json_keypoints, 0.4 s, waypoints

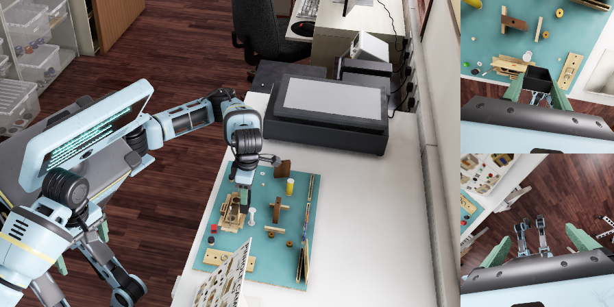R 340 -133 333, 0 0 -100, 0 -100 0, 110. L 428 384 177, 1 0 -100, 43 -90 0, 51. Base. Camera 1047 -508 1257, -46 61 -65, 79 62 1
{"right": {"points": [339.8, -133.4, 453.2, 339.8, -68.2, 333.3, 339.8, -198.2, 333.1]}, "left": {"points": [426.9, 384.4, 296.7, 443.0, 352.3, 176.7, 412.2, 416.6, 176.6]}, "base": [0.0, 0.0, 0.000]}

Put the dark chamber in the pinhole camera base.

{"right": {"points": [339.7, -133.2, 453.3, 339.7, -68.2, 333.3, 339.7, -198.2, 333.3]}, "left": {"points": [362.5, 419.6, 296.9, 376.6, 390.0, 176.9, 348.4, 449.0, 176.9]}}
